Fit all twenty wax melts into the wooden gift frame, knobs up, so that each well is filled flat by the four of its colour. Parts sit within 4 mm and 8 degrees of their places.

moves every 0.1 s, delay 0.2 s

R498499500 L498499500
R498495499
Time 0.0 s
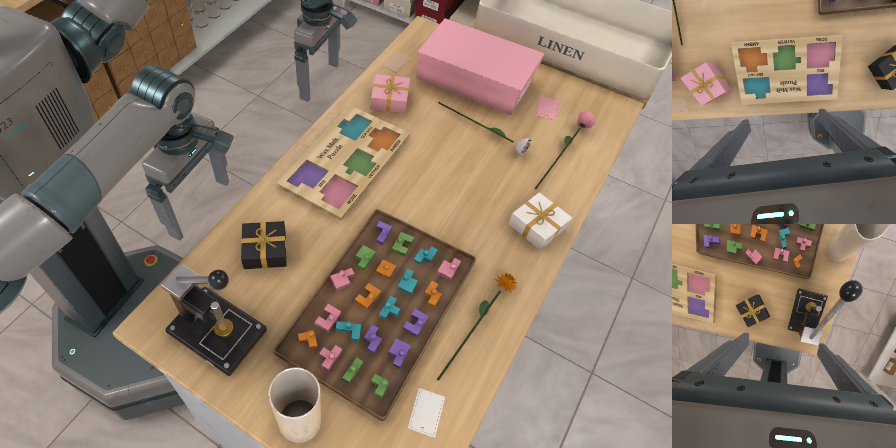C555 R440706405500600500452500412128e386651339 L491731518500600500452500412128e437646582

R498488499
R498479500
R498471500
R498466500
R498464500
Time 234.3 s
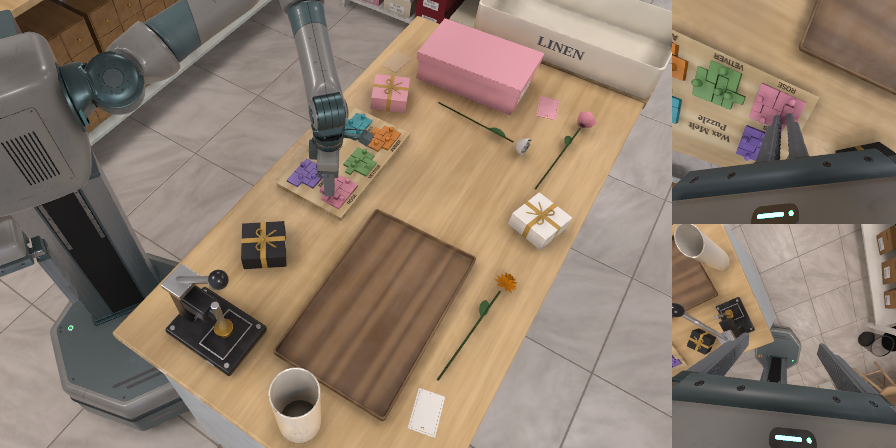C555 R388687342500600500411500455128e307638324 L497778470500600500497500400012e470665538

hold
L499500500
hold
hold
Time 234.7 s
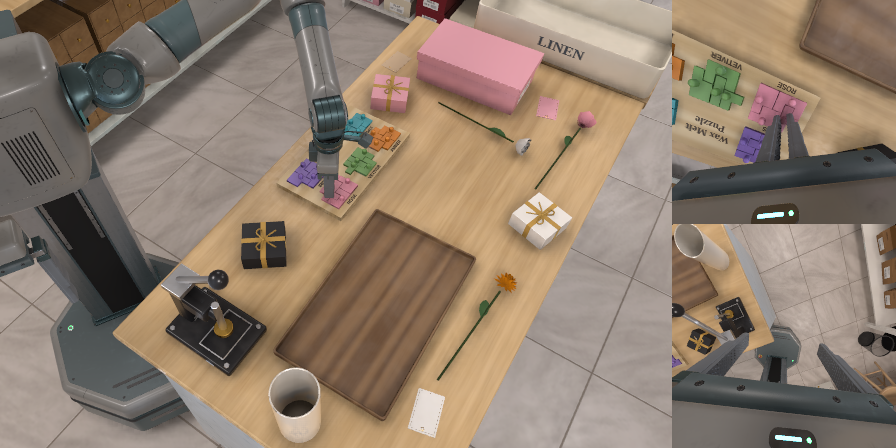C555 R388687342500600500411500455128e307638324 L497779470500600500497500400012e471666538

L499500500500500500510
L499500500500500500508
hold
hold
L498496501
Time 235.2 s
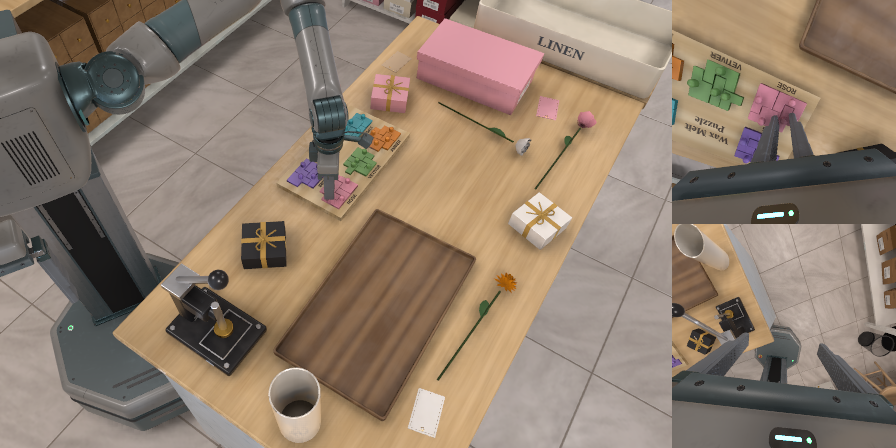C555 R388687342500600500411500455128e307638324 L497779470500600500497500400020e471666537

L498489501
L498478501
L498464500
L497451500500500500540
L495439500e481484514
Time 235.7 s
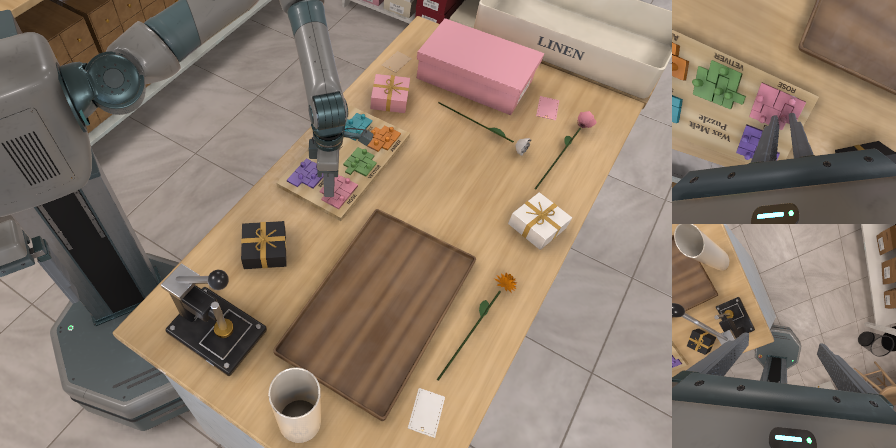C555 R388687342500600500411500455128e307638324 L497774470500600500497500400020e469664539

L489435501e478484516
L481438502e477484516
L474450502e479485514
L467468502500500500500e482488511
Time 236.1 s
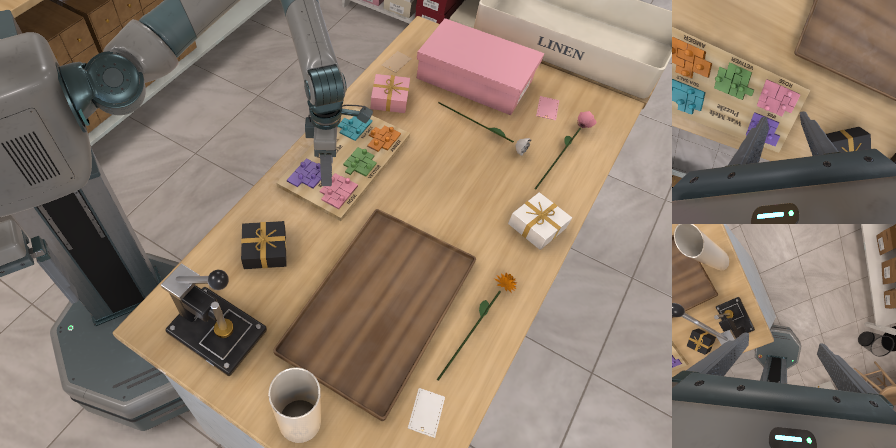C555 R388687342500600500411500455128e307638324 L494754470500600500497500400060e462658544

L466484502
L471494502
L479497501
hold
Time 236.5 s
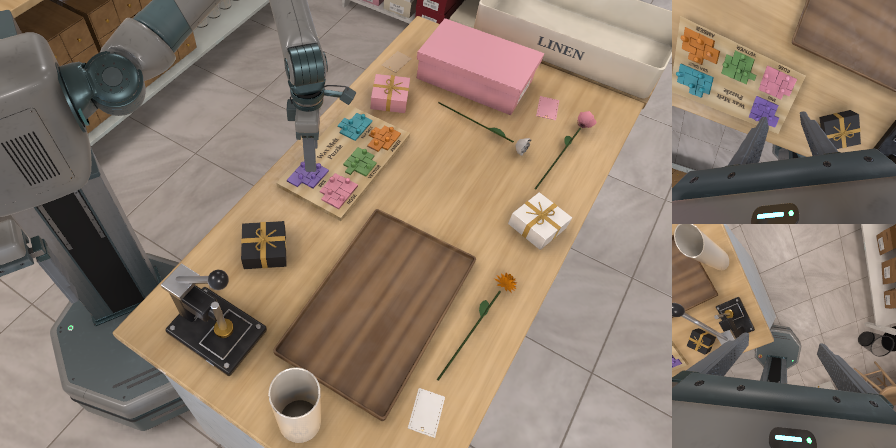C555 R388687342500600500411500455128e307638324 L485747471500600500497500400060e456654547

hold
hold
hold
hold
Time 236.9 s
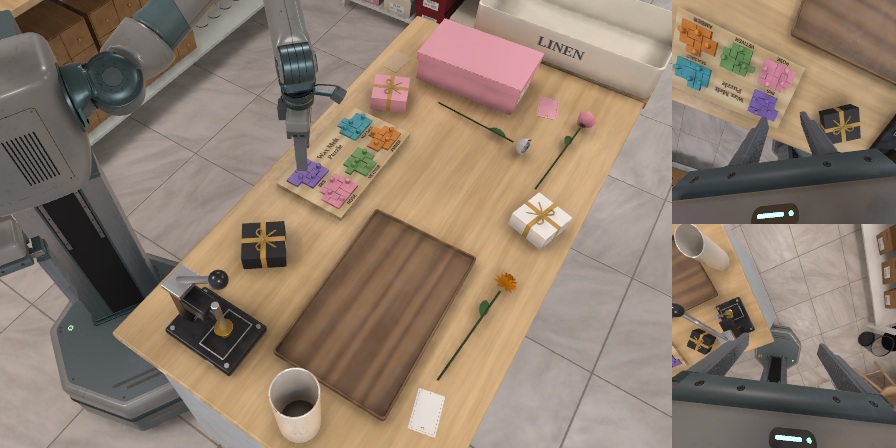C555 R388687342500600500411500455128e307638324 L482747471500600500497500400060e455654548

L498499501
hold
hold
hold
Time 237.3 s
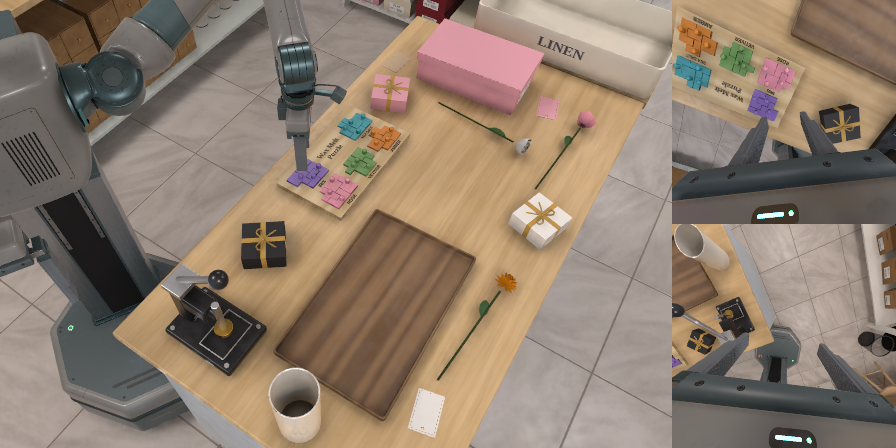C555 R388687342500600500411500455128e307638324 L482747471500600500497500400060e455654548

hold
hold
hold
hold
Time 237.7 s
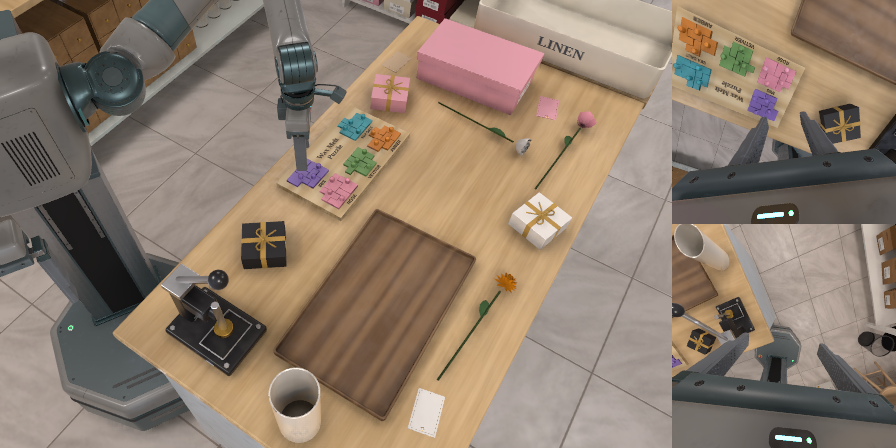C555 R388687342500600500411500455128e307638324 L482747471500600500497500400060e455654548

done
